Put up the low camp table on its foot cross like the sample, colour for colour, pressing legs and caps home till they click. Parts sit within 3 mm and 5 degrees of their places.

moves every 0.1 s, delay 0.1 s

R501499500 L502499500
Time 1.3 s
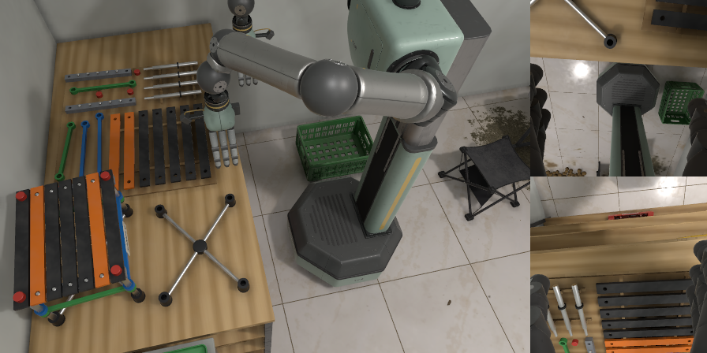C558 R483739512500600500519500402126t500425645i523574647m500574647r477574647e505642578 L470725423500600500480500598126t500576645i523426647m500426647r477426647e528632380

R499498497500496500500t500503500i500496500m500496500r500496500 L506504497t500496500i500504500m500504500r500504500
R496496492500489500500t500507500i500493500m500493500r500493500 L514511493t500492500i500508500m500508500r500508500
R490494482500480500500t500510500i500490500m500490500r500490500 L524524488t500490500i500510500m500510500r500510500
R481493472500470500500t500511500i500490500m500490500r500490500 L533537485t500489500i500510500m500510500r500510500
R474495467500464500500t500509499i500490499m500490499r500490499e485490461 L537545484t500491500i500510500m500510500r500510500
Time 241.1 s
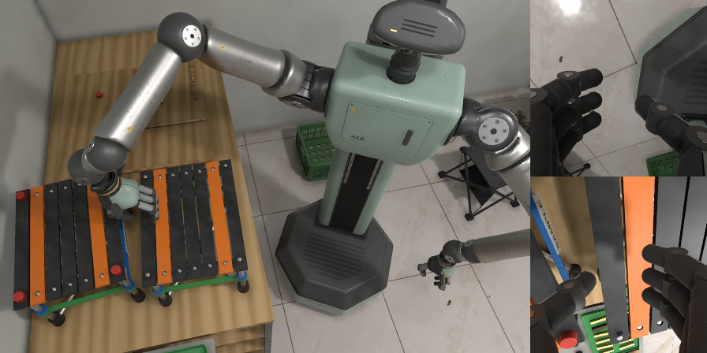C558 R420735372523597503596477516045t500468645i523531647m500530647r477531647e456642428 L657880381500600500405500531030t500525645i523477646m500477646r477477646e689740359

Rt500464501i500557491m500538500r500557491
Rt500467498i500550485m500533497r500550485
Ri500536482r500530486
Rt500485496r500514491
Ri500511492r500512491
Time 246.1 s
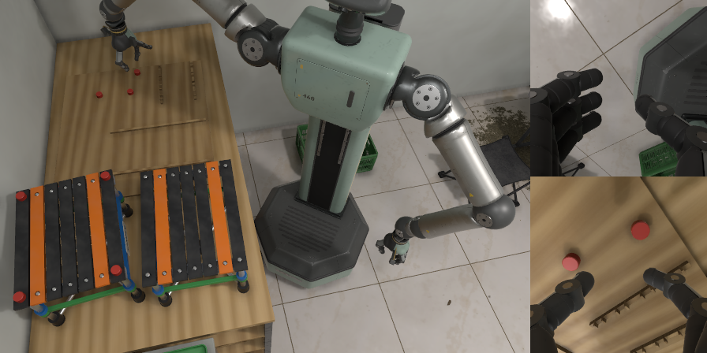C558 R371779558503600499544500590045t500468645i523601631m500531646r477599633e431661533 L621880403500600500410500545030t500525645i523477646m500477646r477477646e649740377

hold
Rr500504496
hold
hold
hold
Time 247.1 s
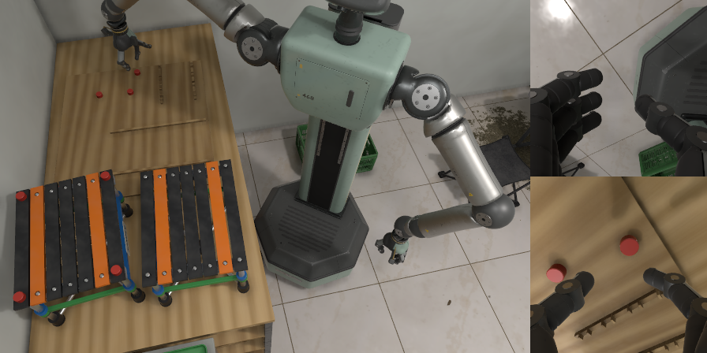C558 R369785565502600499536501593045t500468645i523601631m500531646r477598633e429666535 L620879403500600499410500545030t500525645i523477646m500477646r477477646e649740377

R501505508500497501500r500506494
R501502504
hold
R501499500500500500500r500504496
hold
R501501500t500501500i500502498m500499500
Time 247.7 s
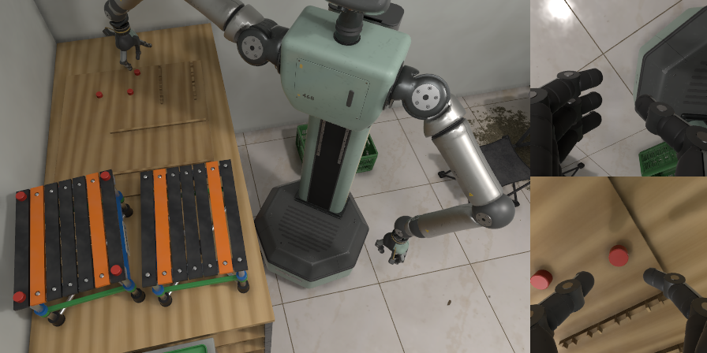C558 R369787567501600499533501594045t500468645i523601631m500531646r477599632e429668536 L620879403500600499410500545030t500525645i523477646m500477646r477477646e649740377

R501512501t500505500m500496500
R501523501
R501523501t500505500i500502498m500496500r500504496
R501517501m500496499
R502511500t500513496i500499500m500481494r500502498
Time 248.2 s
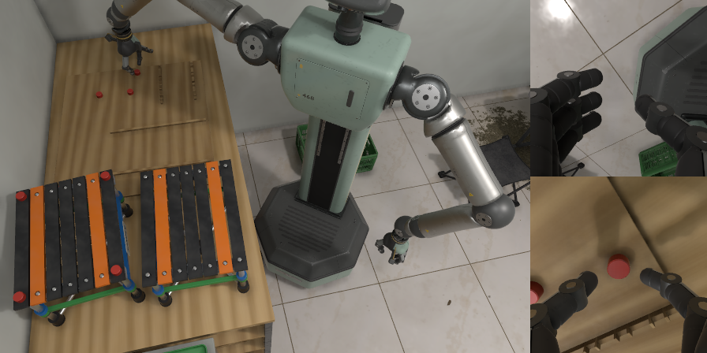C558 R369795567501600499533501594037t500472645i523600631m500527646r477598633e427675536 L620879403500600499410500545030t500525645i523477646m500477646r477477646e649740377

R501506500t500501500i500502498m500498500r500504496
R501502500t500508498i500502498m500491498r500503497
Rt500495502m500508504
Rt500496501i500504496m500506502
Rm500507502
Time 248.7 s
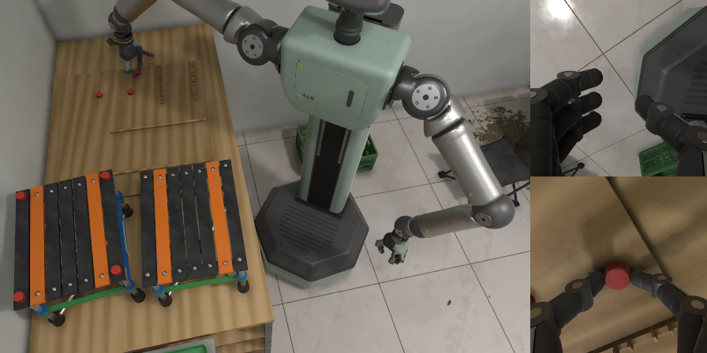C558 R369798567501600499533501594025t500477644i523598633m500520646r477597634e426677536 L620879403500600499410500545030t500525645i523477646m500477646r477477646e649740377

Rt500500501m500499501r500506495
Rt500504500m500495500
R501499500
Rt500505500m500494500
Rt500505500m500495500
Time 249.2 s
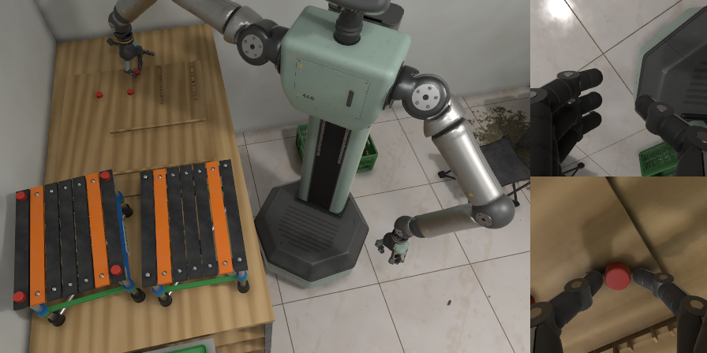C558 R369798567501600499533501594025t500477645i523598633m500520647r477602630e426677536 L620879403500600499410500545030t500525645i523477646m500477646r477477646e649740377

Rm500495500
Rt500506498m500490496
Rt500519492i500502498m500470485r500497502
Rt500529484i500498501m500457471r500494505
R501500501t500528485i500496503m500460474r500493505
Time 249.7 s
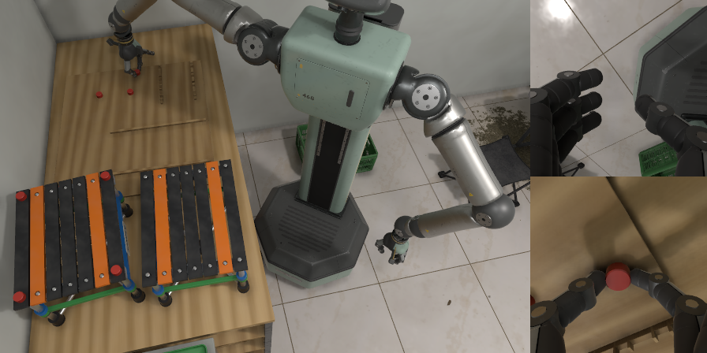C558 R369798567501600499533501594018t500481645i523597634m500516646r477601631e426677536 L620879403500600499410500545030t500525645i523477646m500477646r477477646e649740377

Ri500495503m500461476r500494505
Rt500527487i500497502r500494505
Rt500527486i500499501m500459474r500493504
Rr500493505
Ri500502499r500494504
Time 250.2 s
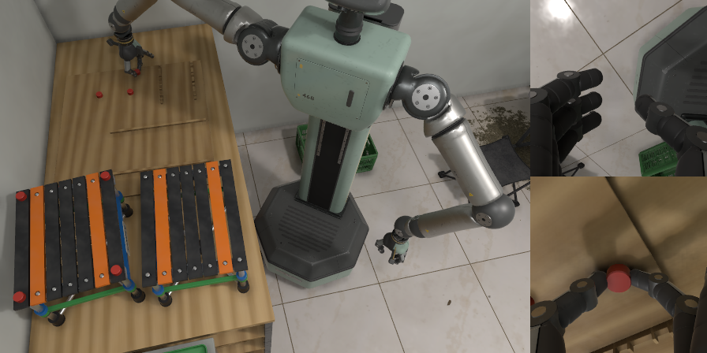C558 R369798567501600499533501594016t500482644i523588641m500516646r477591638e426677536 L620879403500600499410500545030t500525645i523477646m500477646r477477646e649740377

R502497500r500493504
R502488500r500495503
R502476498
R505467487500504500500r500497502
R509463474500509500500
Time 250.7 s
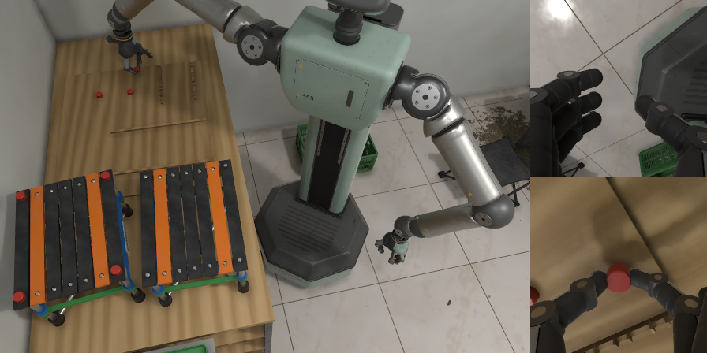C558 R370792566501600499534501594016t500482644i523589640m500516646r477584643e428669535 L620879403500600499410500545030t500525645i523477646m500477646r477477646e649740377

R514468461500510500500
R517474451499510500500r500500499e517464496
R518477446499509500500e517468496
R518478445500508500500e516471495
R518478446500508499500r500497501
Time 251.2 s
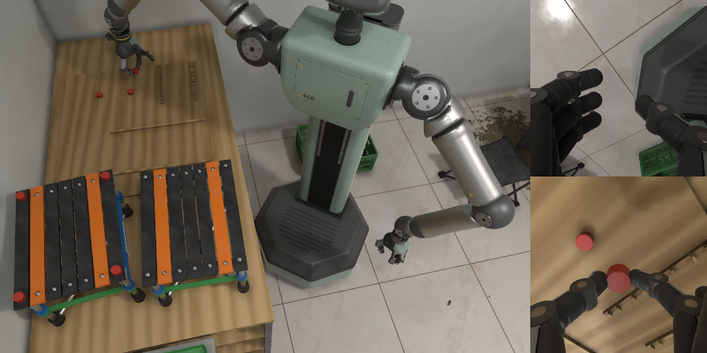C558 R377776542500600499550501587016t500482644i523589640m500516646r477582643e437650532 L620879403500600500410500545030t500525645i523477646m500477646r477477646e649740377

R518479447499508499500
R518479446499508500500
R519479445499508500500
R518479446500508500500
R518480446500508500500
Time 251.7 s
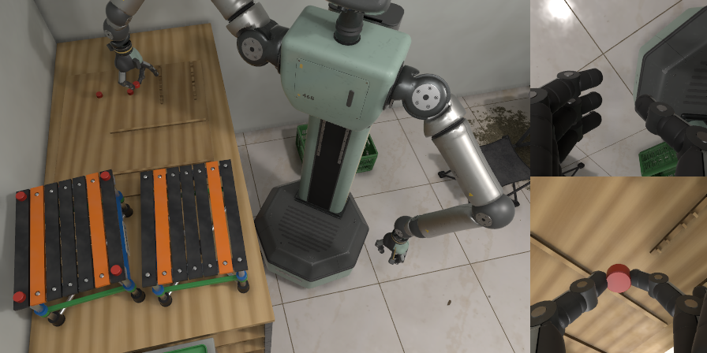C558 R386765513500600499562501578016t500482644i523589640m500516646r477579644e443640529 L620880403500600500410500545030t500525645i523477646m500477646r477477646e649740377

R518480446499508499500
R517481446499508499500
R517481446499508500500e495505500
R518481445500509500500e492508499
R517481446500509500500e489504489
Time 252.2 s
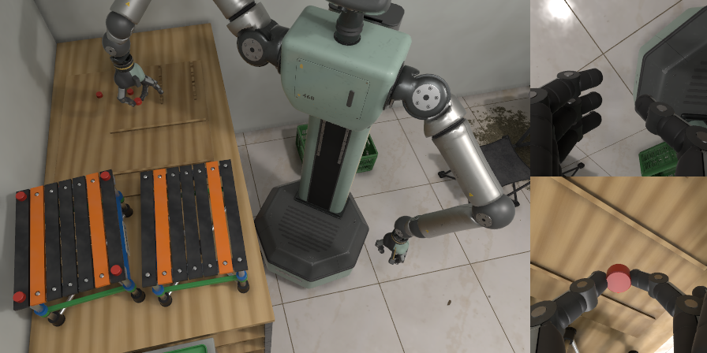C558 R396754483500600499574501568016t500482644i523589640m500516646r477579644e442639526 L620880403500600500410500545030t500525645i523477646m500477646r477477646e649741377

R517482445499509500500e488500481
R517482444499509500500e488499477
R518483444499509499500e488499471
R517484444499510499500
R517484444499511500500
